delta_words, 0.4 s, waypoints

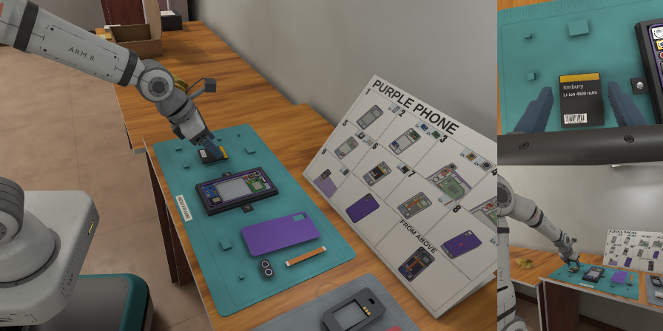R -59 471 614, 51 84 20, 37 0 -93, 62. Base. Camera 513, 4 66 75, 100 -6 0

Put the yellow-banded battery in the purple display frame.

R down 17
